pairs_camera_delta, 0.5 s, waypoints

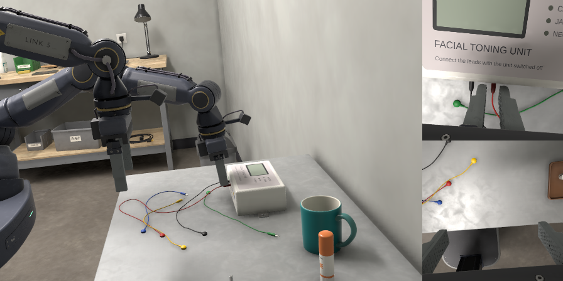R -168 64 918, 10 96 28, 8 27 -96, 110. L 31 100 1226, 21 94 28, 8 27 -96, 15. Camera 491, -10 -96 -27

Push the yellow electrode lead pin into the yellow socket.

R: position x=+0 y=+0 z=+0 rotation rx=+0.0 ry=+0.0 rz=-0.1 | L: position x=-106 y=+0 z=+2 rotation rx=-2.0 ry=-30.2 rz=-11.5
